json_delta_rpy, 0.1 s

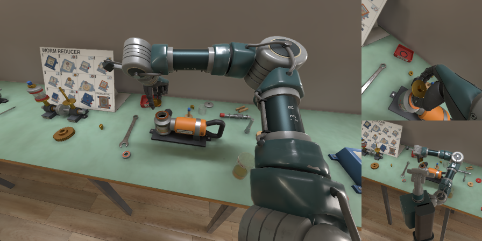R 563 -178 1035, 1 0 -100, 77 -64 1, 45, tips 15 16 124, 24 76 126, 7 76 126, -10 42 56, -22 41 51. Base. Head -30 42. Camera 126 -45 1335, 64 -37 -67, -50 -87 0

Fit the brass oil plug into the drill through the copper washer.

{"arm": {"position": {"x": -6.1, "y": -3.7, "z": -8.8}, "grip": 0.31}}
